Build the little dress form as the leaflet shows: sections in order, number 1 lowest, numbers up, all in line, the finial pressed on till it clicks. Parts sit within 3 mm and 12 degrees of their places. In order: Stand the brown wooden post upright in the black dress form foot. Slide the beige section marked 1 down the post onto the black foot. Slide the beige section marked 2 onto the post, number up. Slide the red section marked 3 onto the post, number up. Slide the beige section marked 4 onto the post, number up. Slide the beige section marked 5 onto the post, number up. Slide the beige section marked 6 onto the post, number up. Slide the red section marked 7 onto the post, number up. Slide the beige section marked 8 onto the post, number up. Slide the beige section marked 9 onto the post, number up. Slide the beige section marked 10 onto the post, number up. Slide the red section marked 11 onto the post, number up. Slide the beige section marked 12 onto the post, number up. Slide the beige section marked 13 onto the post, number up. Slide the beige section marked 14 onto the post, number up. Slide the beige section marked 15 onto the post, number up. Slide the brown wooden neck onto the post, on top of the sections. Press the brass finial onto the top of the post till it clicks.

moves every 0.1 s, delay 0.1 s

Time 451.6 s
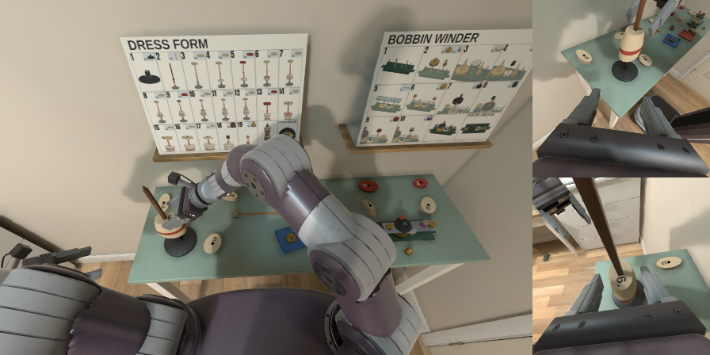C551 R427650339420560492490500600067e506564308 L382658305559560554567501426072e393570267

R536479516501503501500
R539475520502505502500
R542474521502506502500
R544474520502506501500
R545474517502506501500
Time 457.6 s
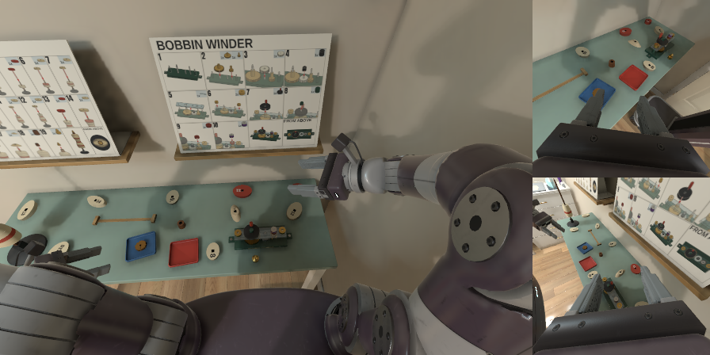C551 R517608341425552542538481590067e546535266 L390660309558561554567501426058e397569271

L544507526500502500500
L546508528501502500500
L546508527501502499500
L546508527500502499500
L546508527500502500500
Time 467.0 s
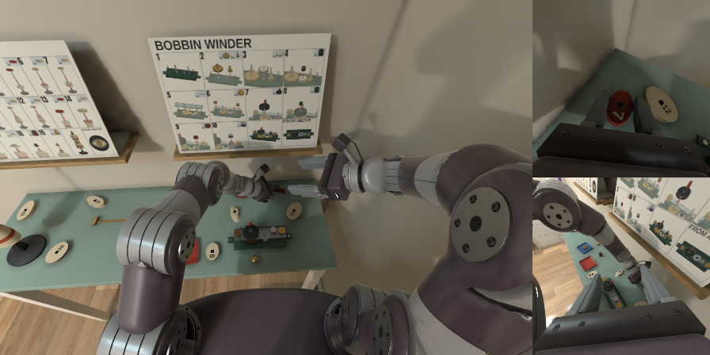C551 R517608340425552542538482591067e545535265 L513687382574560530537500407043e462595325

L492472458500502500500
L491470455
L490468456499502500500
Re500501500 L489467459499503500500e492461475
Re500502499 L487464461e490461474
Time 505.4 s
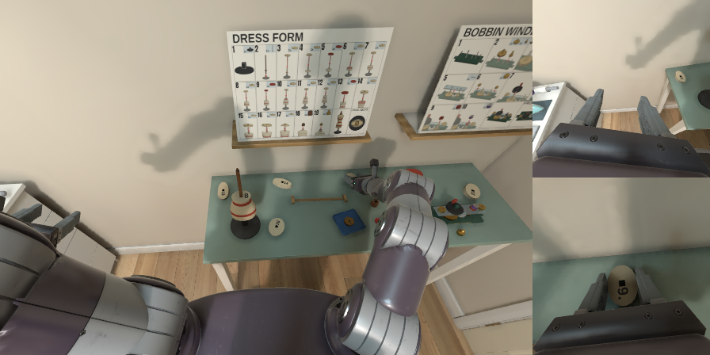C551 R594695412486560579598500518049e581607328 L385609315483554583593536496061e448536259

R496486494500499500500
R492482488500497500500
R485478479500494500500
R479475471500491500500
R473473466500488500500e499463488 Le501500500
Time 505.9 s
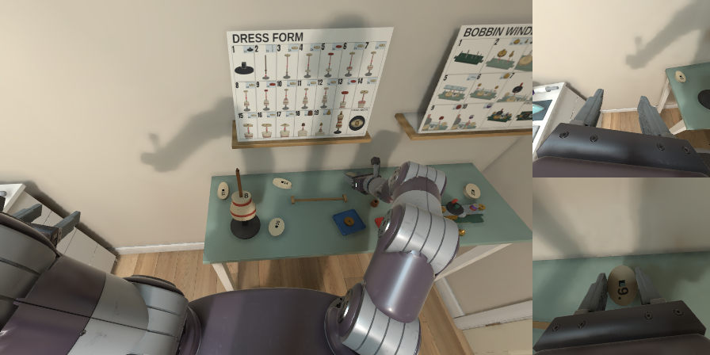C551 R588685404480559578597499525049e579594323 L385609315483554583593536496061e448536259

R469473463499486501500
R466473463499484501500
R464472464500484501500
R462471466500483501500
R461470469499482501500
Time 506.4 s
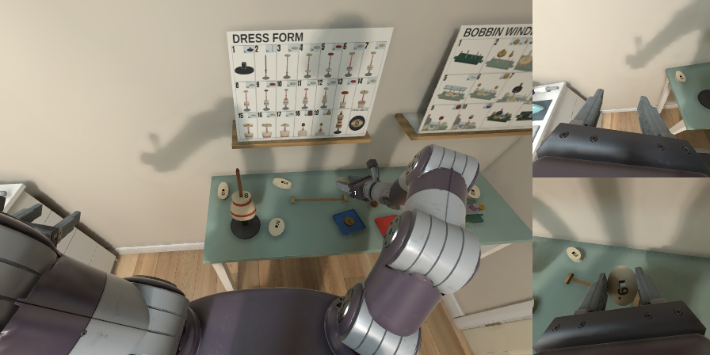C551 R570670385461560570587499550049e576575315 L385609315483554583593536496061e448536259

R460469471499482501500
R459468473500482501500
R458467475500481501500
R458467477500481501500
R458467478500481501500
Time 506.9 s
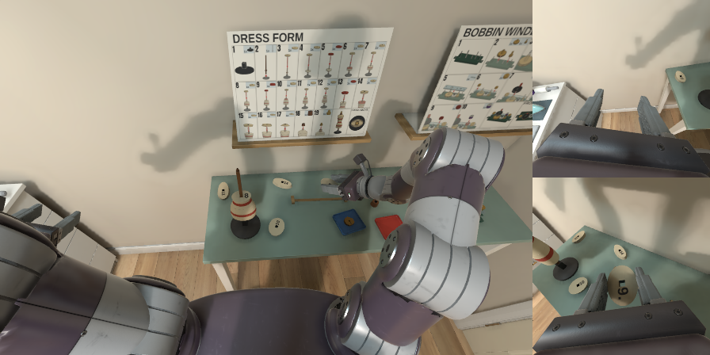C551 R548652371440560553566499575049e566560307 L385609315483554583593536496061e449536259

R458467478499481500500
R458466479499481500500
R458465481500481501500
R458465483500481501500
R458465486500481501500
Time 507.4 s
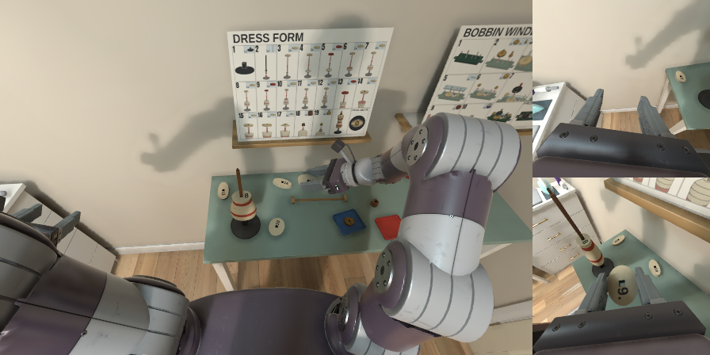C551 R525634360426561530537499593049e555548299 L385609315483554583593536496061e449536259

R458465490499481501500
R458466494499481501500
R458466500500481501500
R459467504500482501500
R460471505500485501500
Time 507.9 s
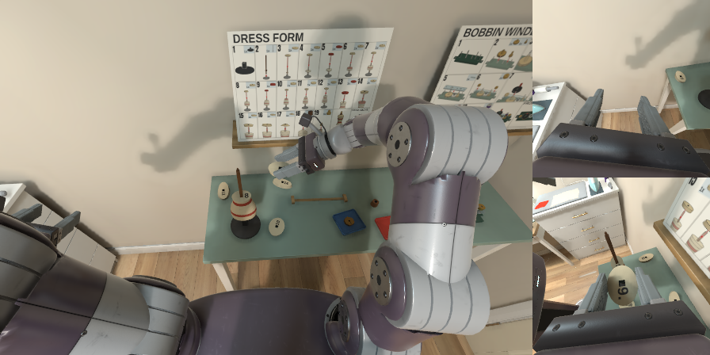C551 R504617358421561505506500600049e547544298 L385609315483554583593536496061e449536259

R460476503500488501500
R461484498501492501500
R464492492501496501500
R470498489500498501500
R477503489
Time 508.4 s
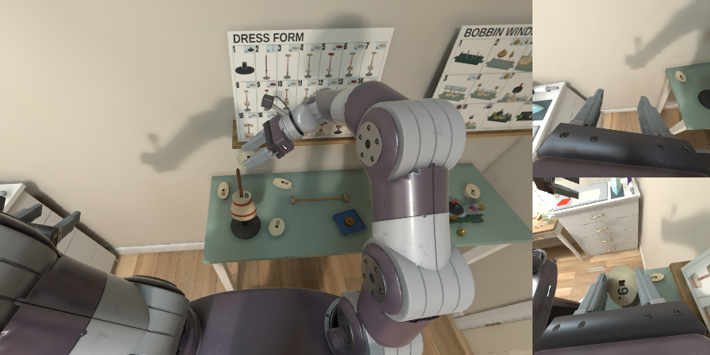C551 R482609357421561491489500599049e538545301 L385610315483554583593536496061e449536259

R485506492
R492506495
R497504498
R500502499
hold
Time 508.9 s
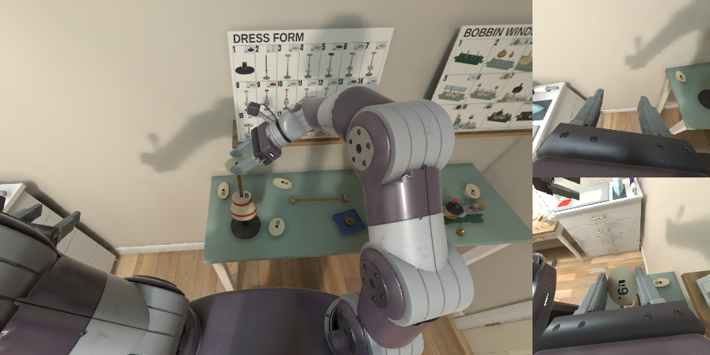C551 R477612355421560491489500599049e536545301 L385610315483554583593536496061e449536259

hold
hold
hold
hold
R501500499
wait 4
R501501500
R501502500
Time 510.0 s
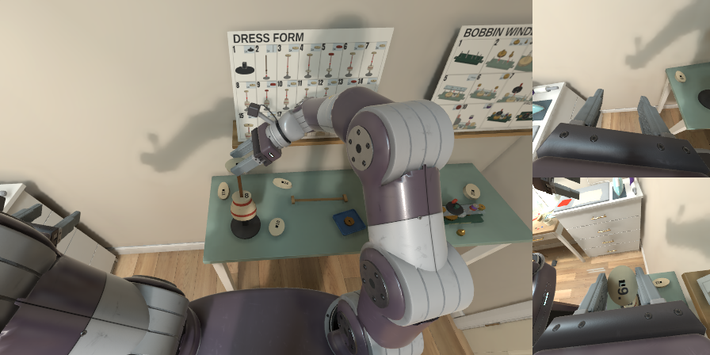C551 R477612355421560491489500599049e536545301 L385610315483554583593536496061e449536259

R500503499
R500504499
R501503499
R501501499
hold
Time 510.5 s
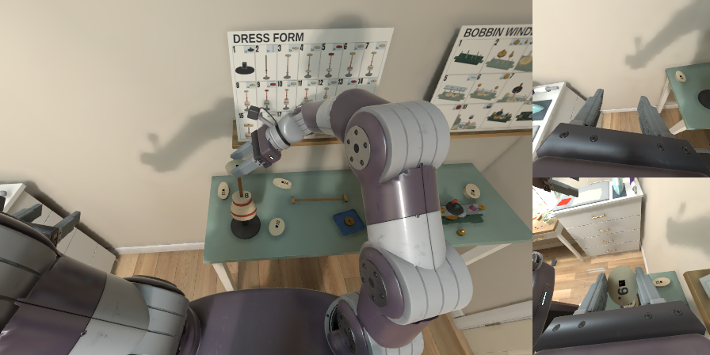C551 R477614355421560491489500599049e536546301 L385610315483554583593536496061e449536259

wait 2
R500500500
R499500500
R500500499
R501501499
R501501499
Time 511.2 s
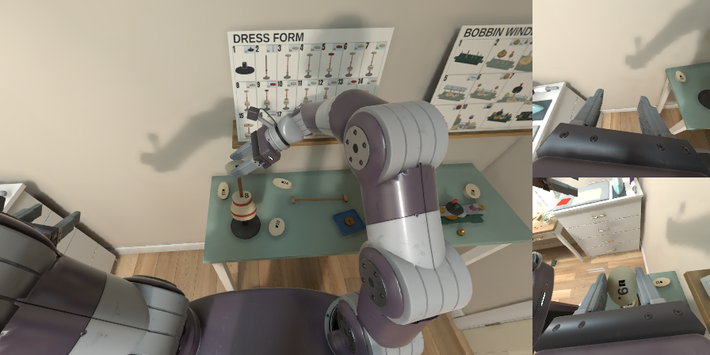C551 R477615355421560491489500599049e536546302 L385610315483554583593536496061e449536259

R500501499
R500501499
R501502499
R501502499
hold
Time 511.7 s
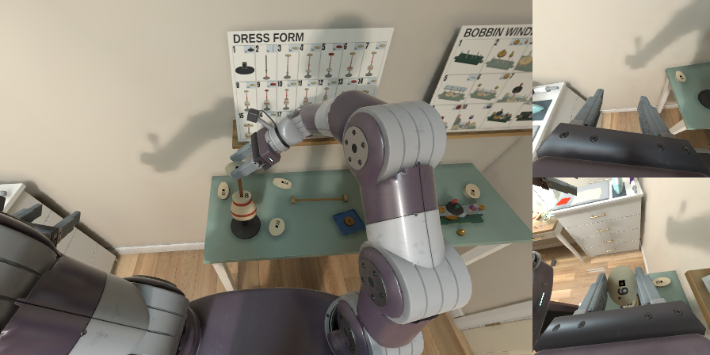C551 R476616355421560491489500599049e536547302 L385610315483554583593536496061e449536259

R501500499
hold
hold
R501506499
R501514499
R501526500499500500500
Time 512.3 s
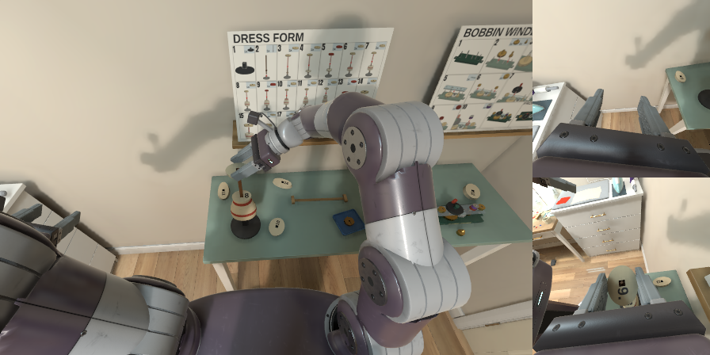C551 R476619355421560491489500599049e536548304 L385610315483554583593536496061e449536259

R501536500
R500542500
R501542499
R501536498
R501528499
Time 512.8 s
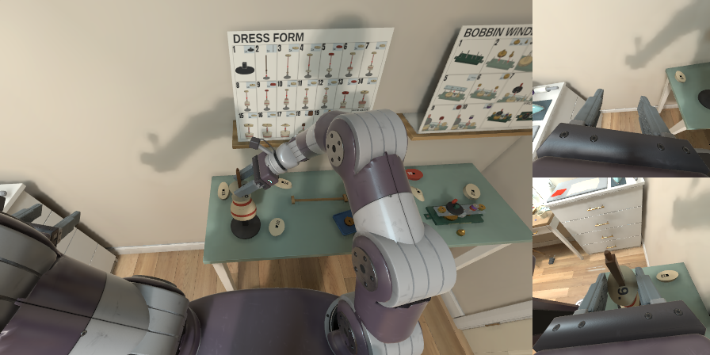C551 R476641355421560490489501599049e533558313 L385610315483554583593536496061e449536259

R501516499
R501507499
hold
hold
hold
R501499499500500501518
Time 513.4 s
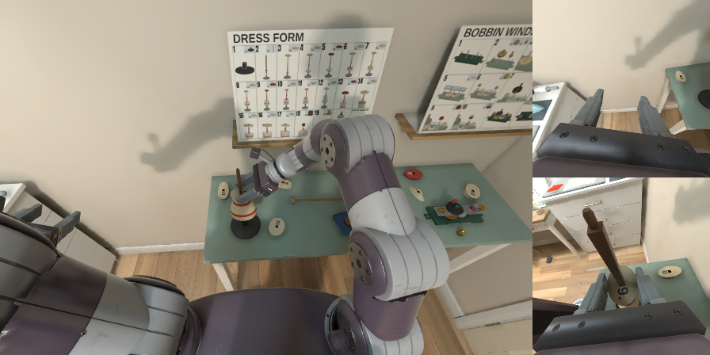C551 R476646355421560491489501599049e533560315 L385610315483554583593536496061e449536259

hold
R501499500500500500500
hold
hold
hold
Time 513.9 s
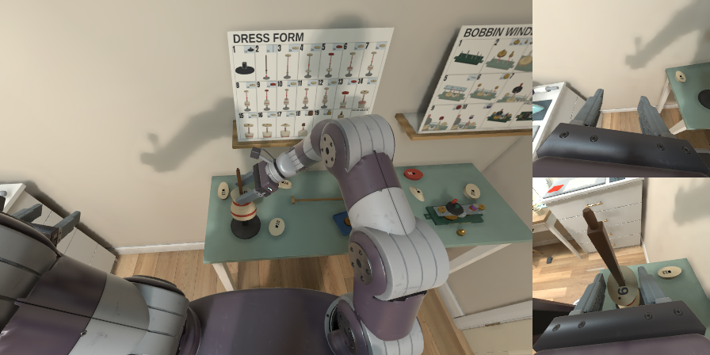C551 R476646355420560491489501599067e533560315 L385610315483554583593536496061e449536259

hold
hold
R505498499500500500510
R510496500
R517494501
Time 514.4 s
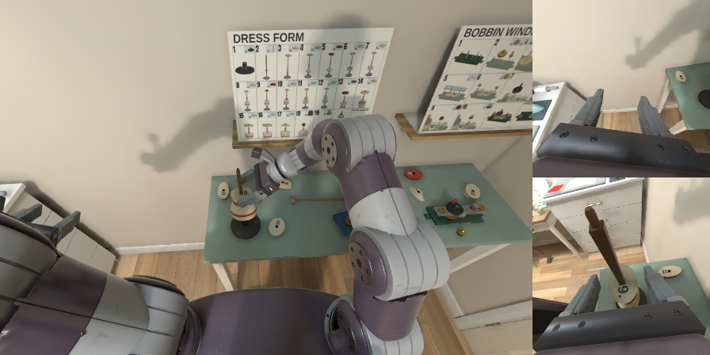C551 R479645355420560491489501599077e534560315 L385610315483554583593536496061e449536259

R524492501
R530490498501497501500
R534490492502494503500
R536495483501491506500
R535502475499488508500
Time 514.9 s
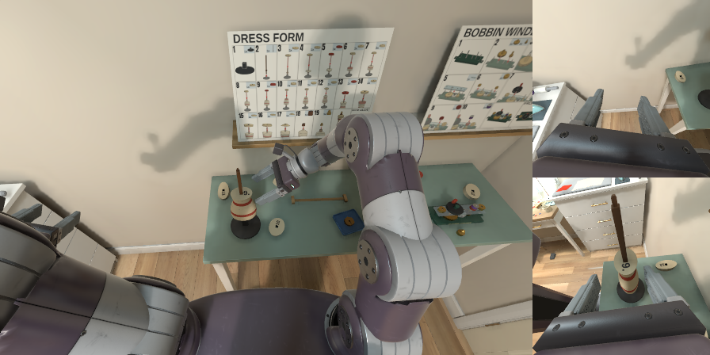C551 R495641352419556486481498598077e544558314 L385610315483554583593536496061e449536259

R527513472496487510500
R518523472493487511500
R510530476491487511500
R505533481492486510500
R502535487495484508500
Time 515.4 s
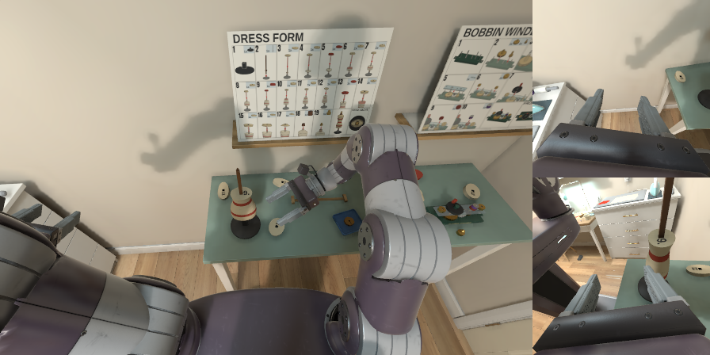C551 R504654339416537460458503591077e550575326 L385609315483554583593536496061e449536259

R501535491498483506500
R502533496500483503500
R503530501503482501500
R503528505505482499500
R503526508506483498500
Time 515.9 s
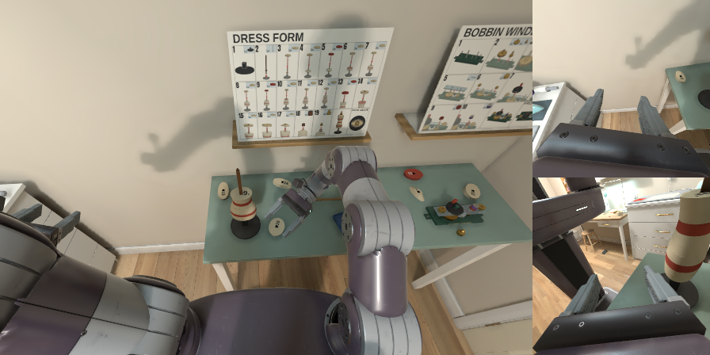C551 R505672338433533434429499571077e545598336 L385610315483554583593536496061e449536259

R503523510507484497500
R504521512509484496500
R504519514510484495500
R504517516510485494500
R503516517510486493500
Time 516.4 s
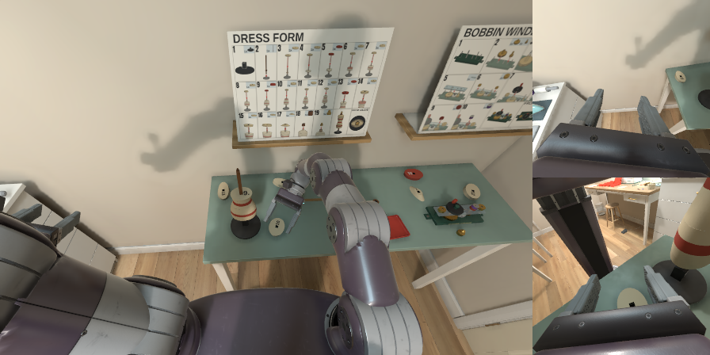C551 R507683344456546423412496548077e538609339 L385610315483554583593536496061e449536259

R503514517510488493500
R502509513508491495500
R501505508505494497500
R500502504503497498500
hold
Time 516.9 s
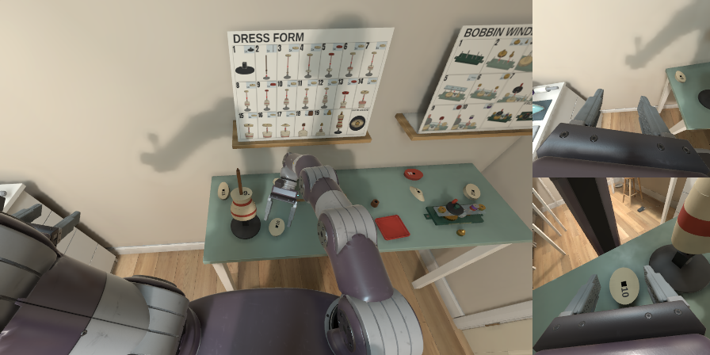C551 R509689351476559423405500531077e532617340 L385610315483554583593536496061e449536259

hold
hold
R501500499
R500503498
R500507496
R499509495
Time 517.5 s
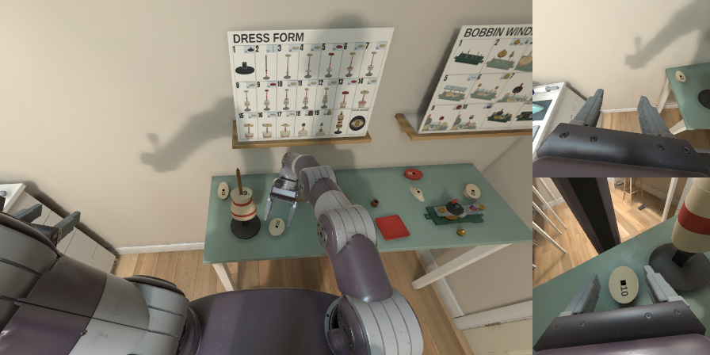C551 R508690351476560424405500531077e532617340 L385610315483554583593536496061e449536259

R499510495
R499510496
R500508496
R500505497
hold
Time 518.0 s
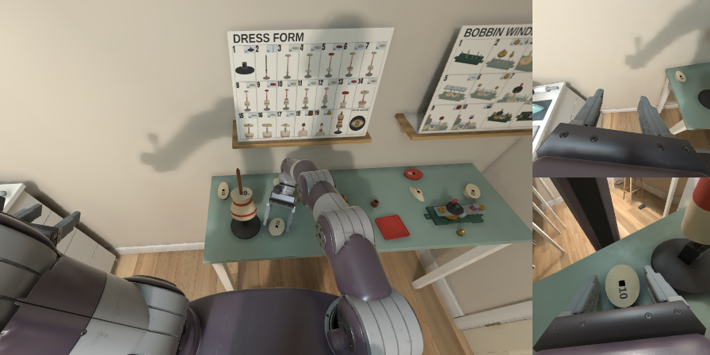C551 R508696349476560424405500531077e531621339 L385610315483554583593536496061e449536259

hold
hold
R501499499501500501476
hold
R500499500500500500500
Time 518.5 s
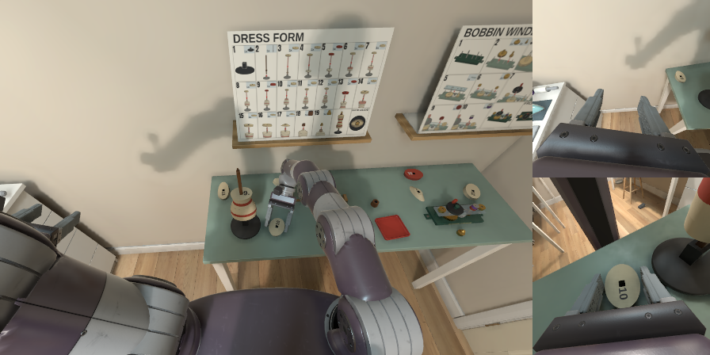C551 R508696349475560424405499531057e532620339 L385610315483554583593536496061e449536259

hold
hold
hold
R501496499
R501491497
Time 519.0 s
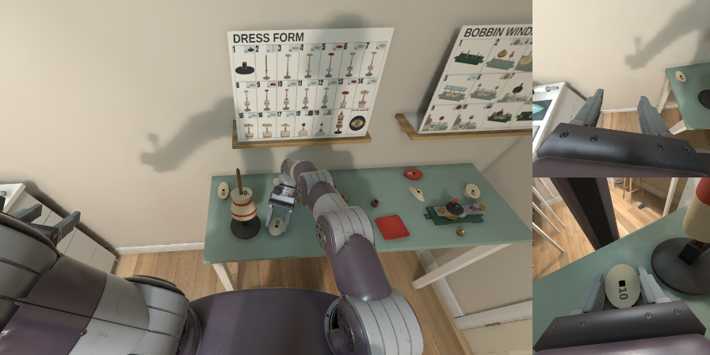C551 R508695349475560424405500531057e531620339 L385610315483554583593536496061e449536259

R501484492500501500500
R500477486500502500500
R500472475500503500500
R500470465499505500500
R500470458499507500500
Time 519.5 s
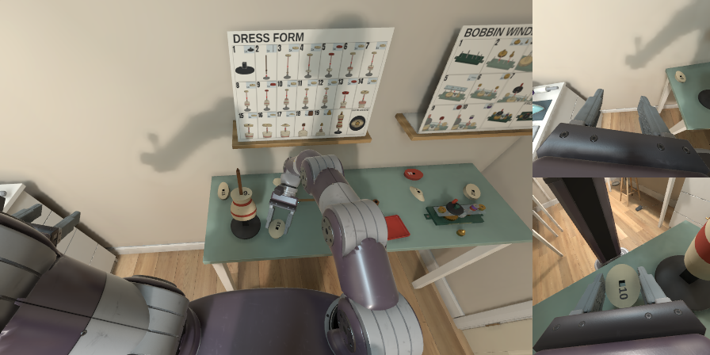C551 R507684339471560426407499536057e532598336 L385610315483554583593536496061e449536259

R500472454499509500500
R499473453499511500500
R498472455499513500500e508455477 Le500500499
R496468461499515500500
R495463469499516500500
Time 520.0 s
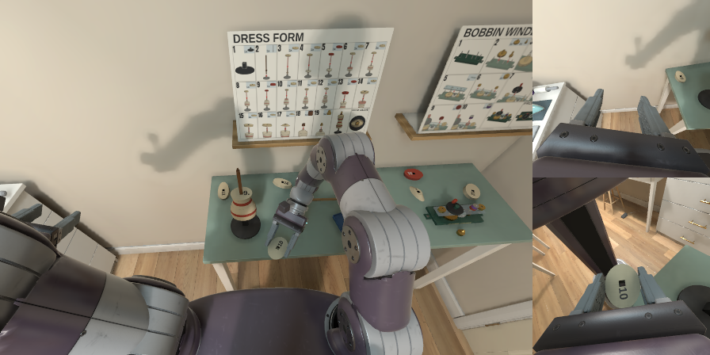C551 R506670317456561433416499554057e535577326 L385610315483554583593536496061e449536259

R495459479499517500500
R494455488499519500500
R493453496499519501500
R493453503499518501500
R493453510499518501500
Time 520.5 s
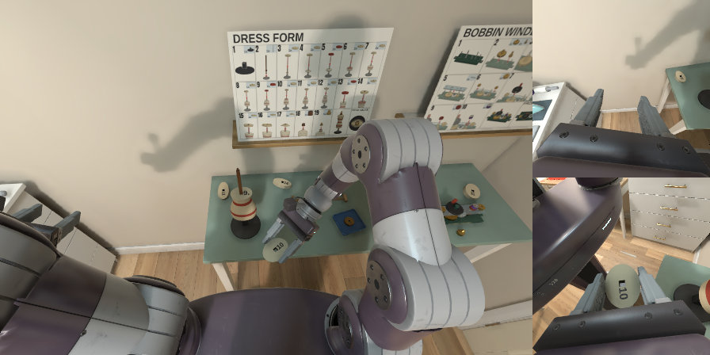C551 R502645310435561455442500582057e542551301 L385610315483554583593536496061e449536260

R493454517499518501500
R493456525499518501500
R493459533500517501500
R493464541500514500500
R494468546500513500500
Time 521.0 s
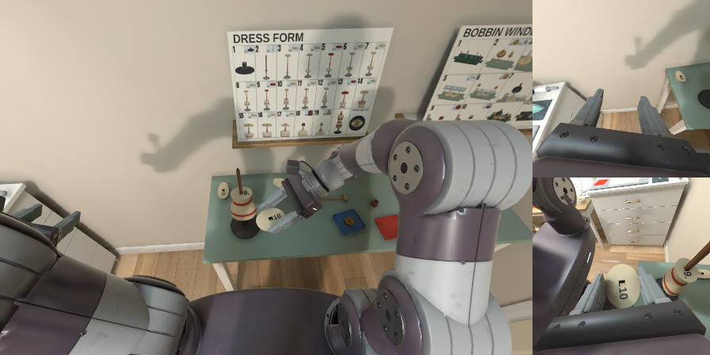C551 R498622325424561477471500596057e544541288 L385609315483553583593536496061e449536260

R494472550500512501500
R494476551500510501500
R491480547501509501500
R486483541501507501500
R477488529501505501500
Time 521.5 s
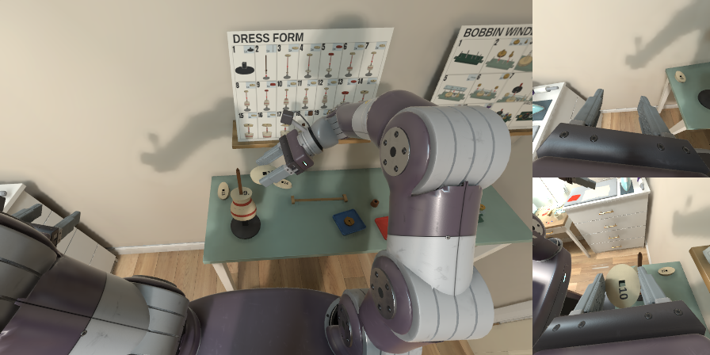C551 R493610350421560489487500599057e543543296 L385610315483554583593536496061e449536259

R470493517
R469498508501502500500
R472503502
R481505499
R489506499
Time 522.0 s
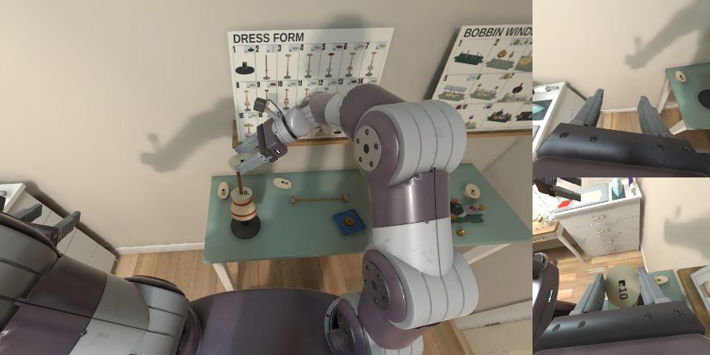C551 R479610355421560492490500599057e537544299 L385610315483554583593536496061e449536259

R496505500
R500503500
hold
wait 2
R500500499
R499502499
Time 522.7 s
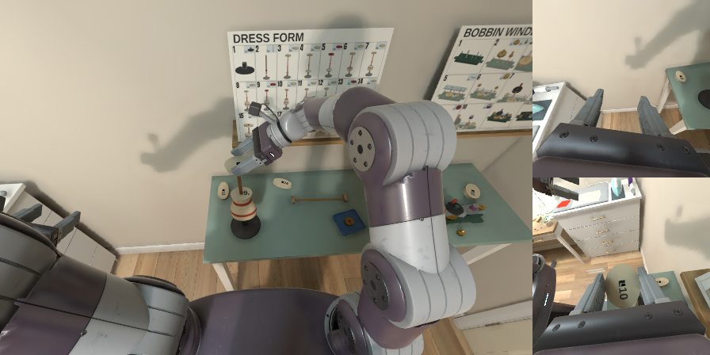C551 R477612355420560492490500600057e537545300 L385610315483554583593536496061e449536259

R499504499
R499504499
R500503499
R501503499
hold
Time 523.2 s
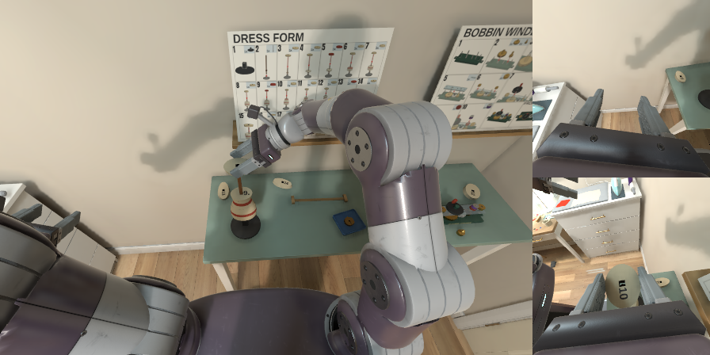C551 R477614355420560492490500600057e536546301 L385610315483554583593536496061e449536259

hold
hold
R500500499
hold
R500501499499500500500
R500501499
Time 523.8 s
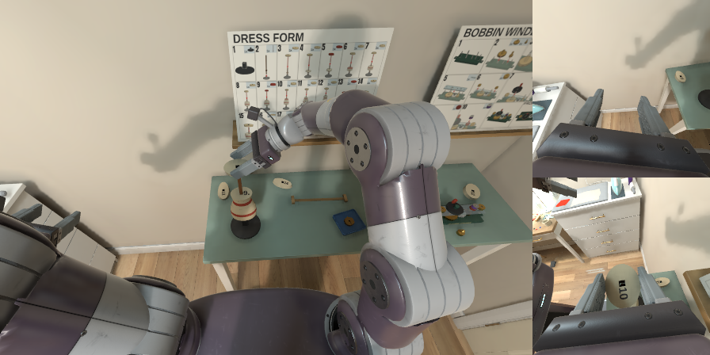C551 R476614355420560492490500600057e536546301 L385610315483554583593536496061e449536259

R501502499
R501502499
R501502499
hold
R501501500
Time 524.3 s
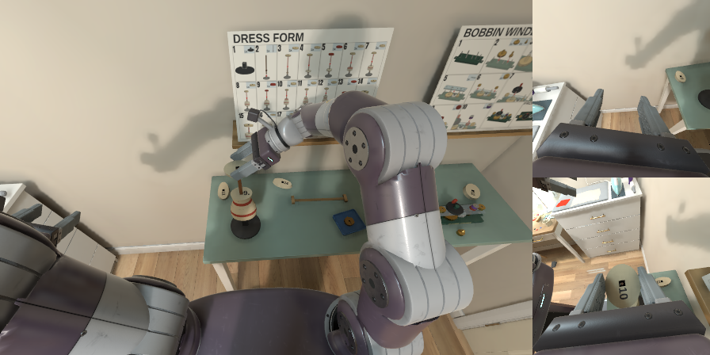C551 R476616355420560492490501600057e536547302 L385610315483554583593536496061e449536259

hold
hold
hold
R501504499
R501512499
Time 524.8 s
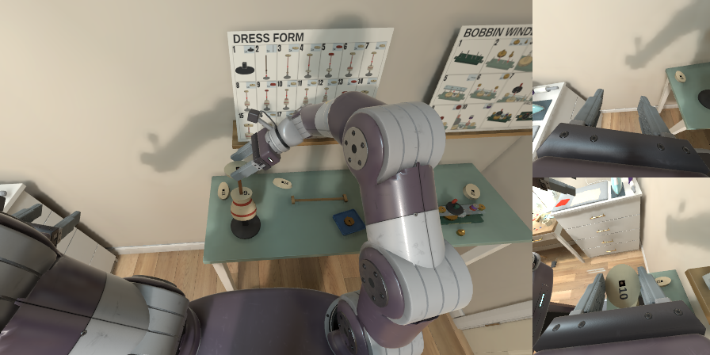C551 R476617355421560492490501600057e536547302 L385610315483554583593536496061e449536259

R500522499
R500531499
R501537499
R501539500501501500500
R501533499
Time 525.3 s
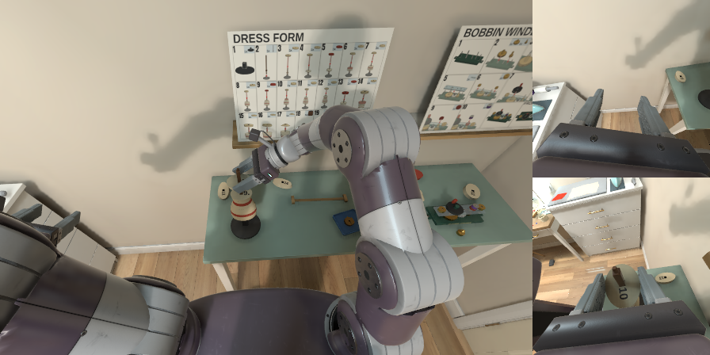C551 R476635355420560492490500600057e534554310 L385610315483554583593536496061e449536259

R502524499
R501514499
R501506499
hold
hold
